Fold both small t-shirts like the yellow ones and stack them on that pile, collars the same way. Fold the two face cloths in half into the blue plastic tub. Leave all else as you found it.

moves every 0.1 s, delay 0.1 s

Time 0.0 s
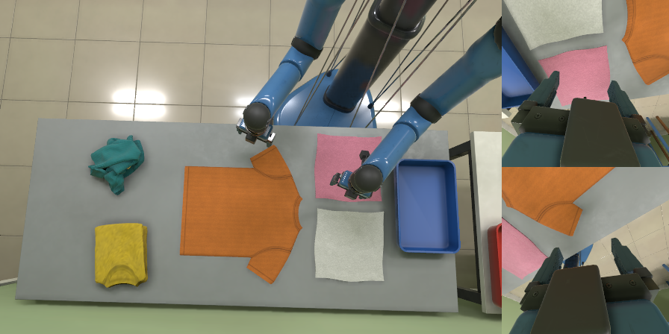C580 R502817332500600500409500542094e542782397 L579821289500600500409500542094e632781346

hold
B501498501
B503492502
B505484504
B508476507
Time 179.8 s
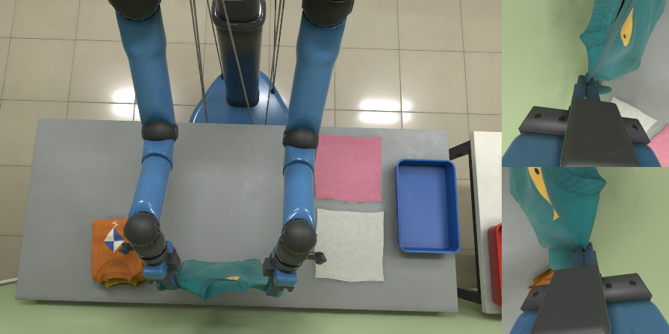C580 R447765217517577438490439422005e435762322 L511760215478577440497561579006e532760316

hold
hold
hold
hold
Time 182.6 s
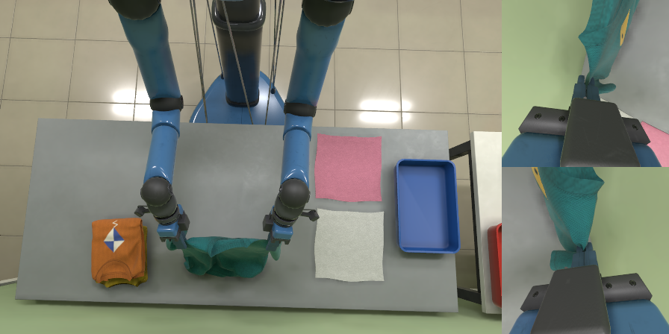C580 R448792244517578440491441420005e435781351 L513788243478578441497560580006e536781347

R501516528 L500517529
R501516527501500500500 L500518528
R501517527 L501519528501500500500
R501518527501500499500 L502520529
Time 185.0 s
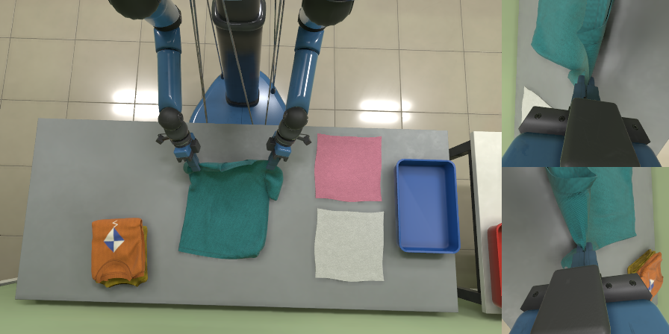C580 R451842309527579445487446417005e431780420 L515842311469578446494555583006e547778420

R500514514501500499500 L500515515
R500514514 L501515514501500501500
R500513513 L501514512
R500512512500500499500 L501513512
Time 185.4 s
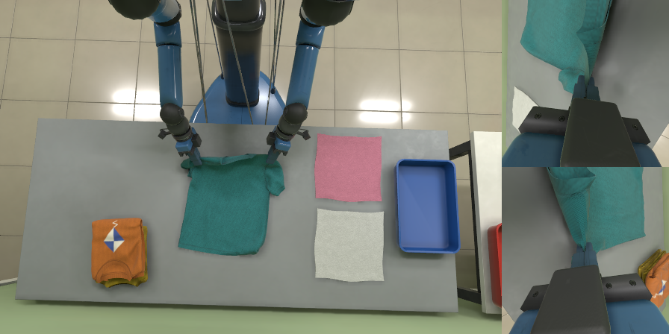C580 R451849316528579445488446416005e431778424 L516849318467578447494554584006e548776423

R500511511 L500511511500501501500
R500510510501500499500 L500511509
R501509508 L500510508
R500508507 L501508507
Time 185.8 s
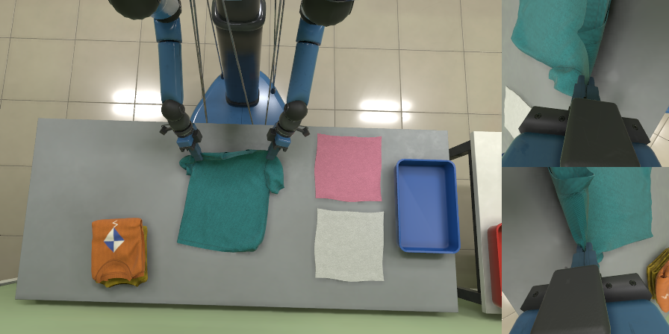C580 R451854321529578446487447416005e431777426 L516855322466578447494554584006e548775425

R500504504 L501504504
R500501502 L500501502
hold
R500500500 L500500500
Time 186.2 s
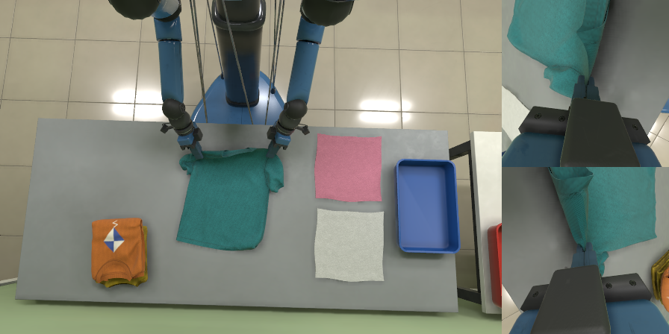C580 R451856323530579446487447416005e431776427 L516857324466578447494554584006e549775425

hold
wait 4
R500500500500500499511
R500500500500499499526
R499500501
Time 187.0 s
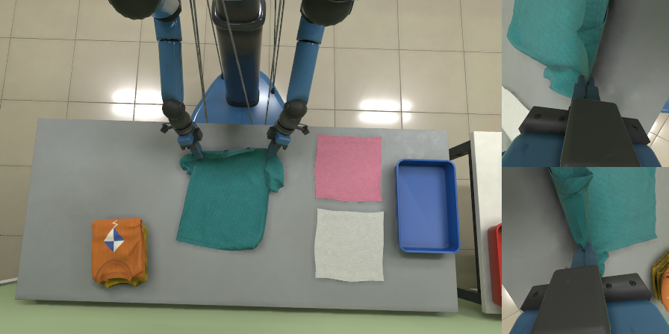C580 R451856323530578446487447416005e431776427 L516857324466578447494554584006e549775425

R499500501500500500500
R500500502
R500500503
R499500503
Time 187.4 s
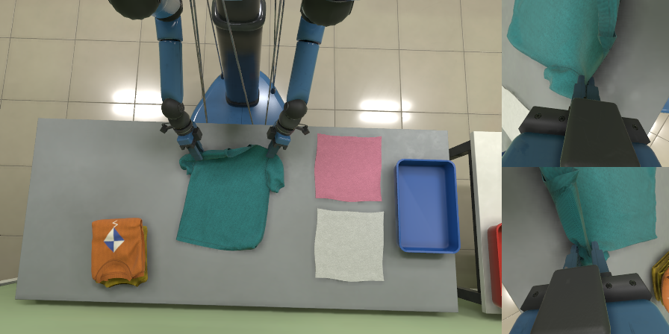C580 R451856323531578446487447416031e432776427 L516857324466578447494554584006e549775425

R499499503
R498499503
R497499505
R494497508502500501503
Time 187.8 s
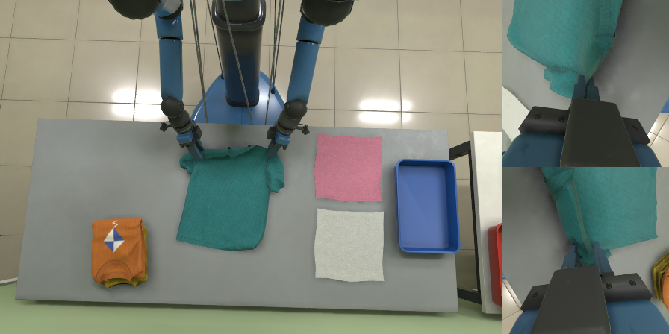C580 R451856325531578446487447416031e433776429 L516857324466578447494554584006e549775425

R492495512505500502500
R490494514507500503500
R490493513508500504500
R493493510508500504500
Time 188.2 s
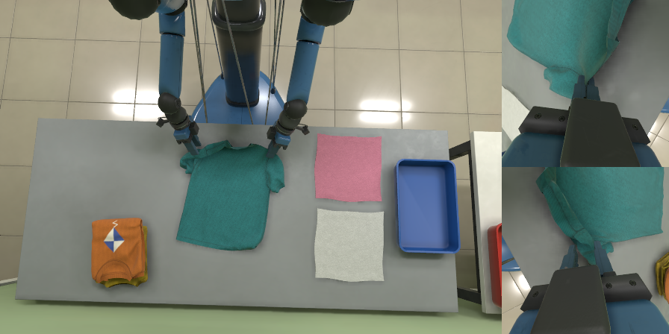C580 R447854330528582451489452413034e437774431 L516857324466578447494554584006e549775425

R495492508509499504500
R497490506511499504500
R498489504512499505500
R498488503513499505500
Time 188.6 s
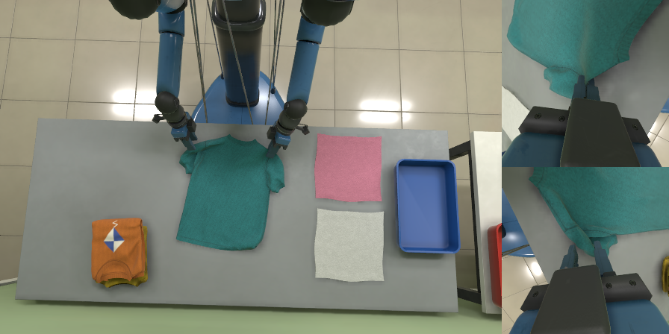C580 R445850334523591466493467406034e434775430 L516857324466578447494554584006e549775425

R498486503514500505500
R499486502514500505500
R500487501514499505500
R500492500509499503500
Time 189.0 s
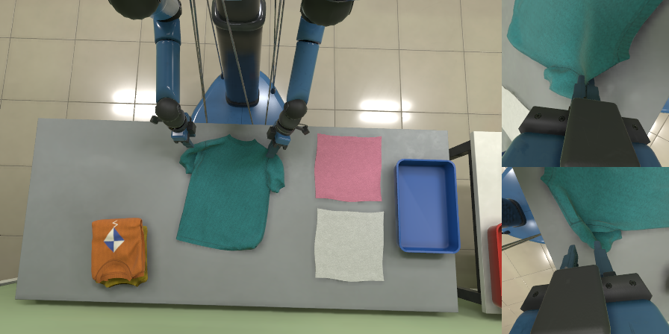C580 R444845335516597483495483402034e431778424 L516857324466578447494554584006e549775425

R500497500
hold
hold
hold
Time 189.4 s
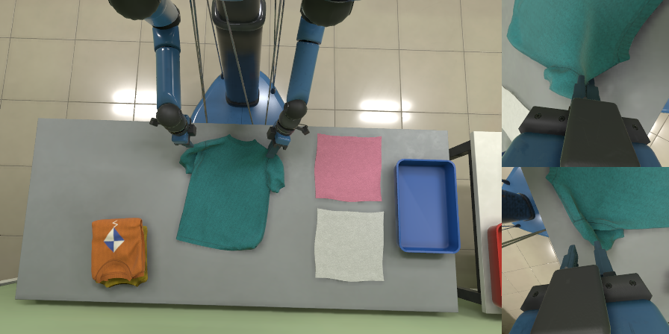C580 R444843335514599491496491400034e430780420 L516857324466578447494554584006e549775425

hold
hold
hold
R501500500
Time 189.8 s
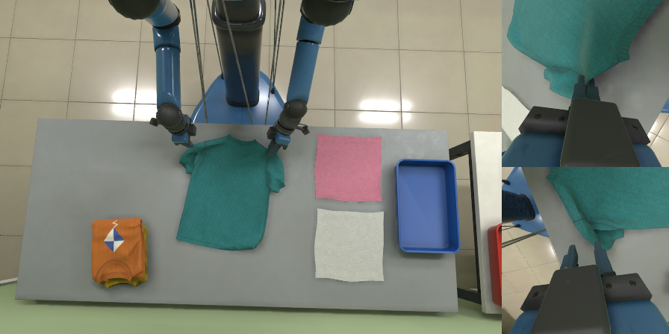C580 R444843335514599491496491400034e430780420 L516857324466578447494554584006e549775425

R506502500501497502500
R511506501502493505503
R514509502503491506500
R517511501504491507500
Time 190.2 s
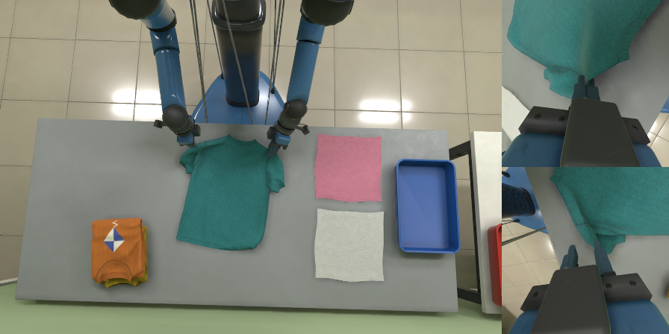C580 R447845335509599494503493400034e427780418 L516857324466578447494554584006e549775425

R517514501504491506500
R515516501503492505500
R511518501502495503500
R507519500501498501500
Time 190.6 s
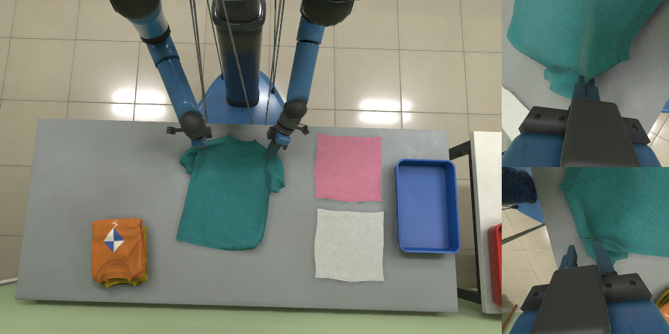C580 R454851336501600499516499401037e422783410 L516857324466578447494554584006e549775425

R504518500
R503517500
R502515500
R501512500
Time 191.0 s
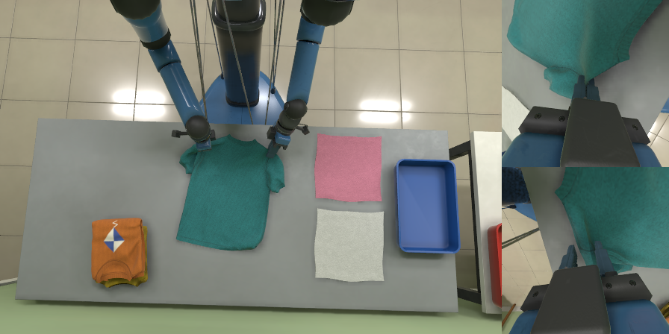C580 R456859336500600500517500401037e422784406 L516857324466578447494554584006e549775425

R500507500
hold
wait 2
R500501501
R500501500500500500491
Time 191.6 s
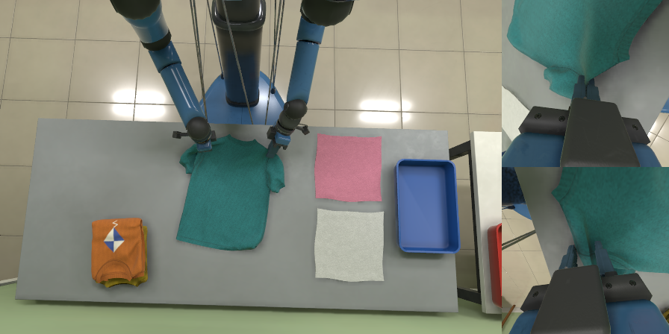C580 R456862336501600500517500401037e422784406 L516857324466578447494554584006e549775425

R500501500
hold
hold
hold
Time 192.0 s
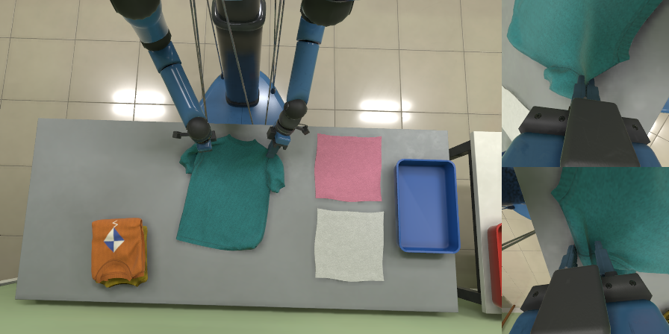C580 R456862336501600500517500401037e422784406 L516857324466578447494554584006e549775425

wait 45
R500500500500500500490
hold
hold
hold
hold
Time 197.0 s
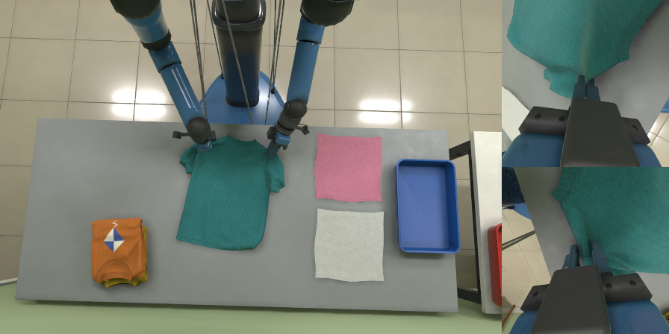C580 R456863336501600500517500401018e422784406 L516857324466578447494554584006e549775425

hold
R500500500500500500491
hold
hold
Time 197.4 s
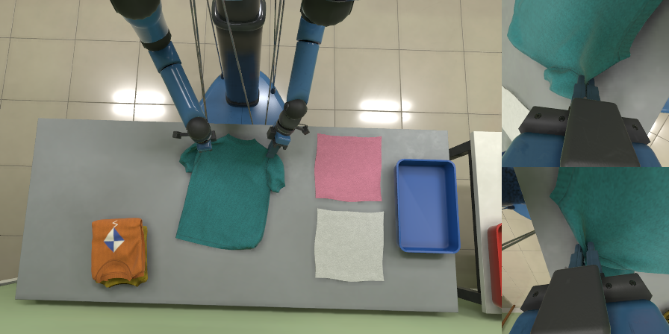C580 R456862336501600500517500401008e422784406 L516857324466578447494554584006e549775425

hold
R500500500500500500495
hold
hold
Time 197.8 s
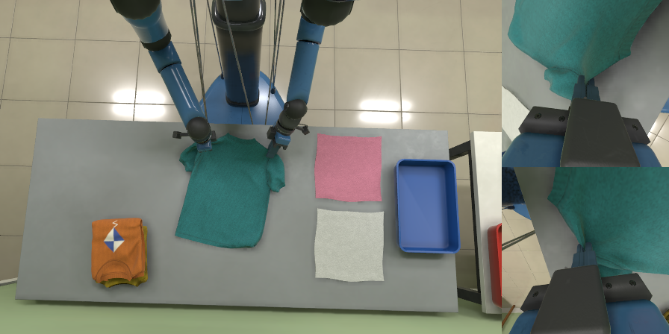C580 R456862336501600500517500401003e422784406 L516857324466578447494554584006e549775425

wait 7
R499495498499500499500 L500496499
R499490495497501498500 L500493498501500500500
R499488493495501498500 L500491497
R498487493495501497500 L499489496500500499500
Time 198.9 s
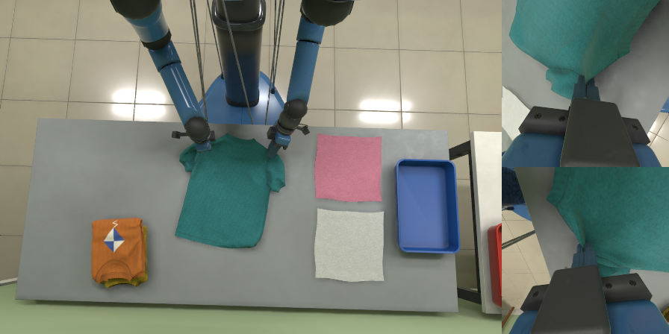C580 R456860335502600498516498401003e422784407 L516856324466578448494553584006e549775426

R498486491494501497500 L499488495
R499484490494501497500 L500488495500499499500
R498483489494501497500 L500487493
R498482488493501497500 L499485492500500499500
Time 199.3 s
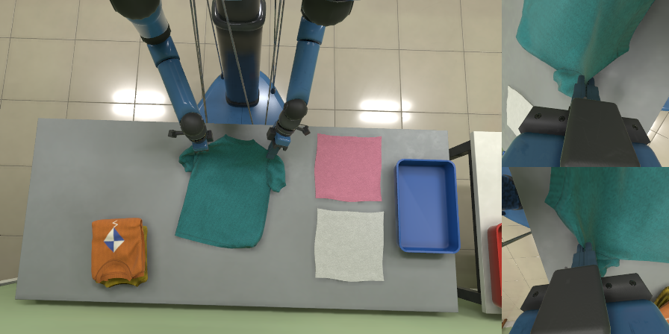C580 R455854331506599489514489402003e422783410 L516851322468579448494553584006e550775426

R499481486492502496500 L499483491500500499500
R499480485491502496500 L500483490
R499479484491502496500 L500481487500500499500
R499477482490502496500 L499480485
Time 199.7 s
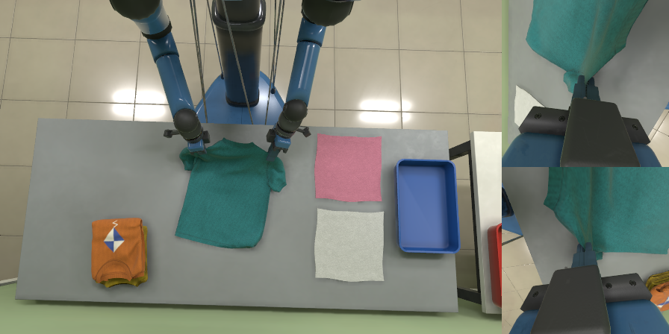C580 R454844324512596476511475404003e423782414 L516842317469579448495553584006e549776423

R498476480489502496500 L499479483499499499500
R498475478488503495500 L500478481499499499500
R499475477488503495500 L500476479
R499474477488502495500 L500475478499500499500
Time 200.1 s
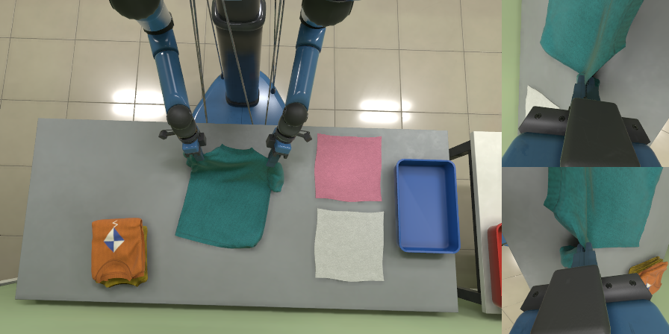C580 R454835316517591462506461408003e425781416 L515834311470579447495554584006e548778420

R499473475489502496500 L499475476499499498500
R498473474490502496500 L499475475499499499500
R498473472492502497500 L499474474499500499500
R499474472494501498500 L500474473499500499500
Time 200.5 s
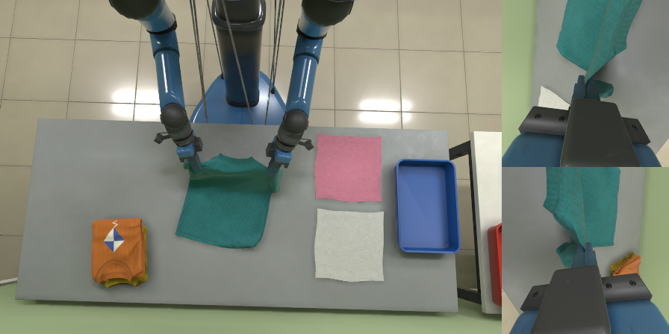C580 R453823305521582447500446416003e428782415 L515823300472579445495556583006e546782411

R499474472497501499500 L499474472499499499500
R499474470498501500500 L499475472499499499500
R499474469 L499475472
R499474469499500501500 L500474471499500499500
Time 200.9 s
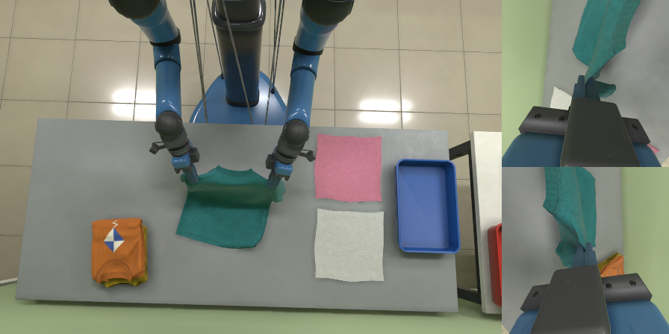C580 R453811292522578442497441419003e430785403 L515812288474579444495557582006e543786397

R499474469499501502500 L500474470499499498500
R498474468 L499475469
R498475467500500502500 L499475468499500499500
R498475467499500502500 L499475468499500499500
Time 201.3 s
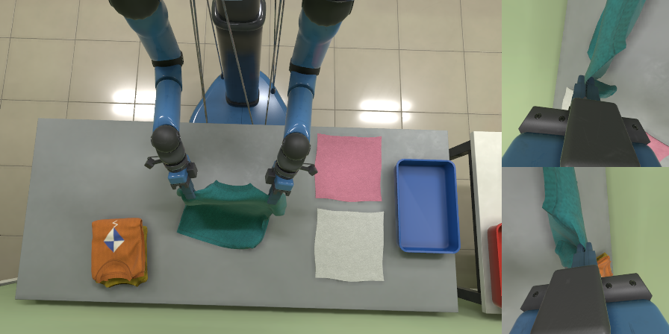C580 R452800278520578441498440420003e433787385 L514800275476579443496558582006e540787380

R499476467499501501500 L499476468499499499500
R499477467499501501500 L499476468
R499478467 L499477469499500499500
R499478468 L499478469
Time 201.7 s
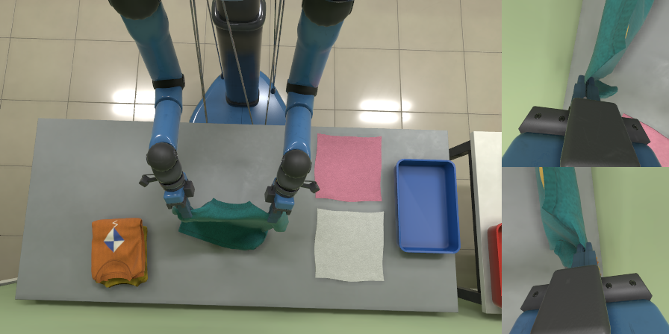C580 R451789263518578440499439420003e434786366 L514790260477578442496559581006e538785362

R499479469 L499480469
R498481469499500501500 L499480469
R498482469 L499481470
R499482470 L500482470499500500500
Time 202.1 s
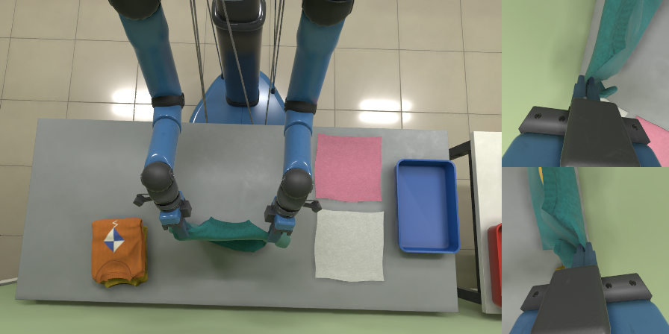C580 R451781249517578440499439421003e436780350 L513781246478578442497559581006e536780345

R499483471 L500484471
R499484472 L499484472499499500500
R498484472499501500500 L499485473
R498485473 L499486474499500500500
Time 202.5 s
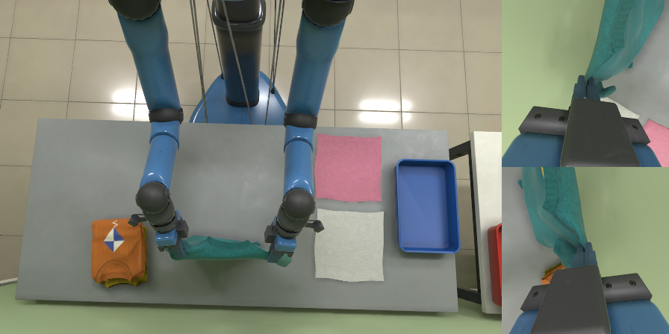C580 R450772234517578440499439421003e436772333 L513773231478578441496560580006e534772330

R499487475499500500500 L500486475
R499488476 L500487475
R499488477 L499488477
R499489478499500500500 L499489478
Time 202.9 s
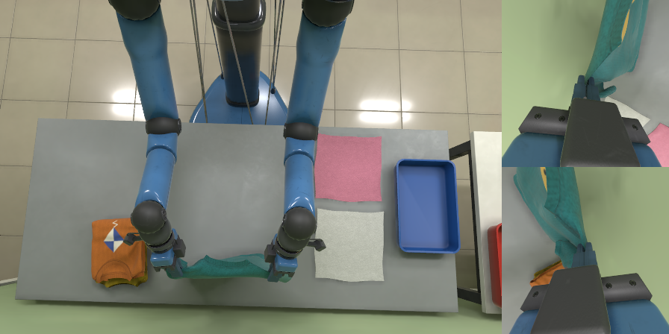C580 R450768224517578439499439421003e436766326 L513768221478577441496560580006e534766322

R499490480 L499490480
R499490481 L499491481499500500500
R499491483 L500492483
R499493485 L500492484
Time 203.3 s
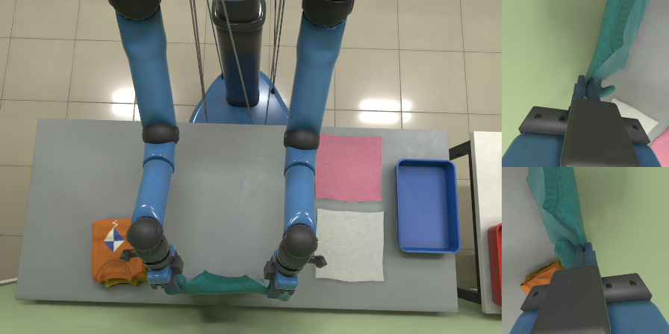C580 R449763214517577439499438421003e436759318 L512764211478577440496560580006e533759315

R500494486499500500500 L500493486
R500494488 L500494488
R499496493 L500496493
hold
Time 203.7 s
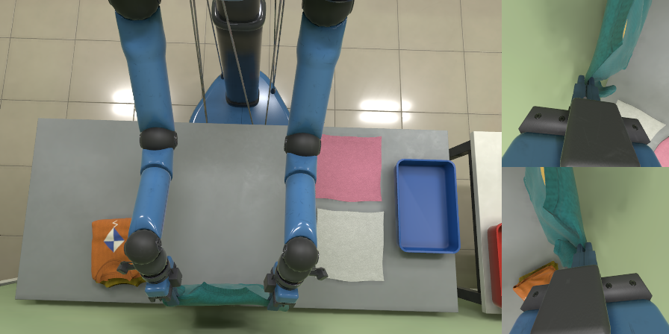C580 R449761208517577439499438422003e436754314 L512761205478577440496561580006e533753310

hold
hold
hold
hold
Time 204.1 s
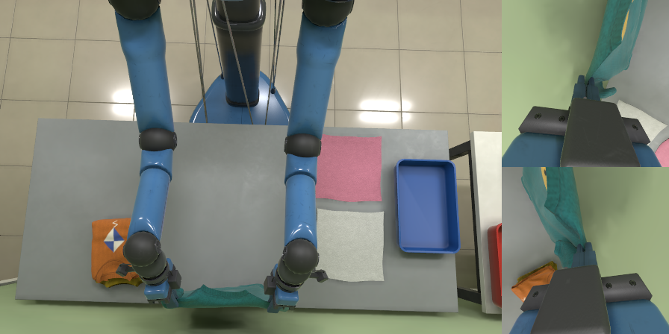C580 R449760207517577438499438422003e436754313 L512760204478577440496561579006e533753310

L500500500
hold
hold
hold
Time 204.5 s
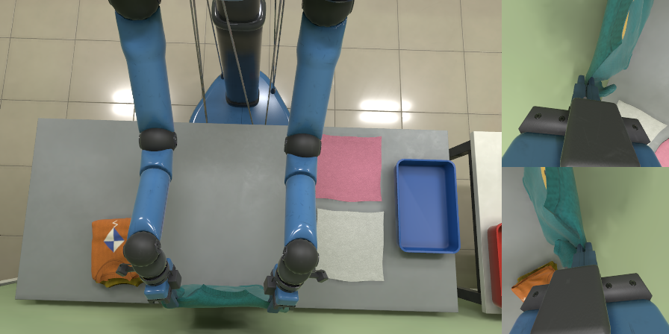C580 R449760207517577438499438422003e436754313 L512761204478577440496561579006e533753310

hold
hold
hold
hold
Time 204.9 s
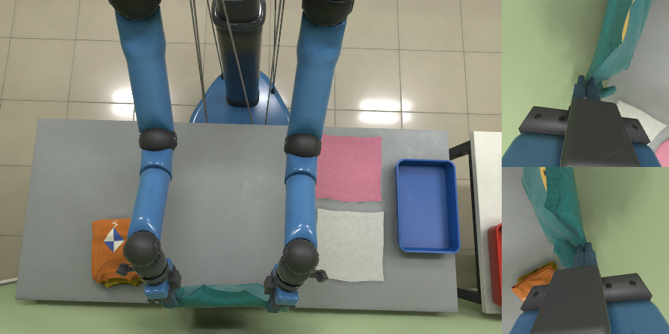C580 R449760207517577438499438422003e436754313 L512761204478577440496561579006e533753310

hold
hold
hold
hold
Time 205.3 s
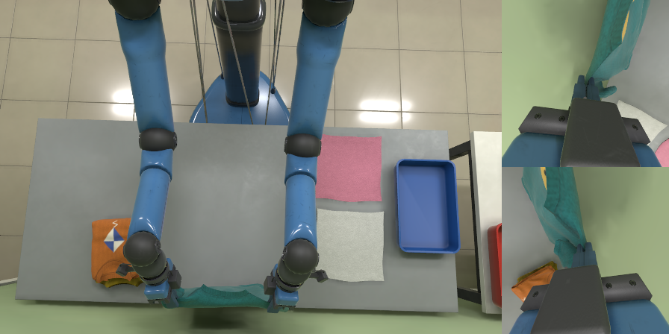C580 R449760207517577438499438422003e436754313 L512761204478577440496561579006e533753310

hold
hold
hold
hold
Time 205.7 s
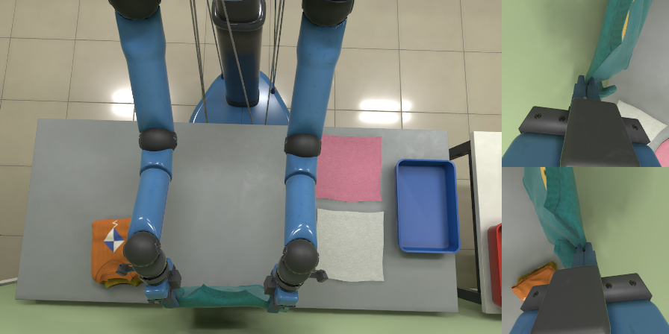C580 R449760207517577438499438422003e436754313 L512761204478577440496561579006e533753310

hold
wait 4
R500503507 L500503507
R500507514 L500507514
R500509519 L500509519499500499500
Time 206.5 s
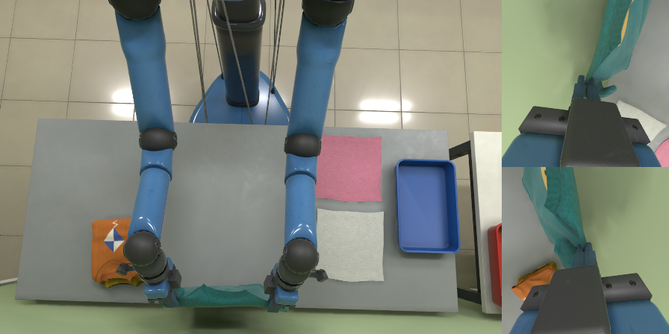C580 R449761208517577438499438422003e436755314 L512761205478577440496561579006e533754310

R500509521 L501508521
R501509522500501499500 L501509523
R501509523 L501509524501500500500
R501510526501500500500 L501510526
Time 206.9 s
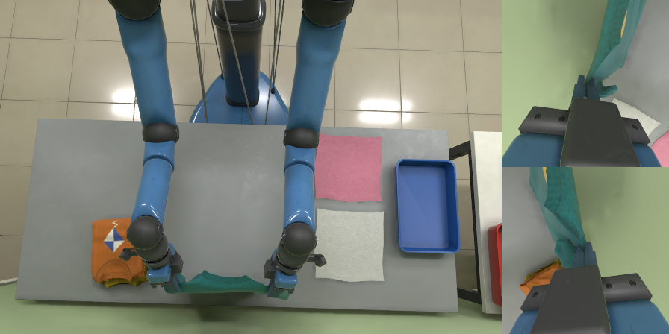C580 R449765217517577438498437422003e436762321 L512765214479577439497561579006e533762318

R501510528 L501510528501500500500
R502511530 L501511530501500500500
R502512532501500500500 L501512532
R501513534 L501513533
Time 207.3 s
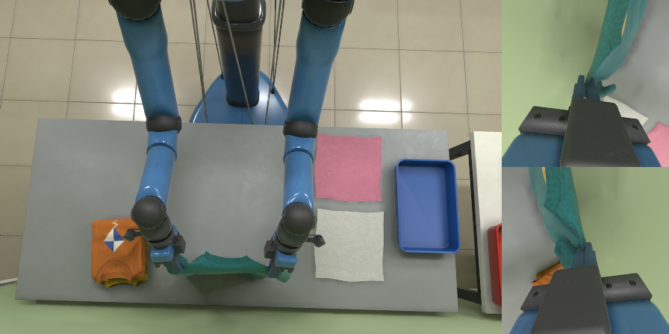C580 R450770229517577439498438421003e436770331 L513770227479577440497560580006e534770327

R501515535 L501515534
R502517534 L501517535
R502519535 L502519535
R501520535 L502521535
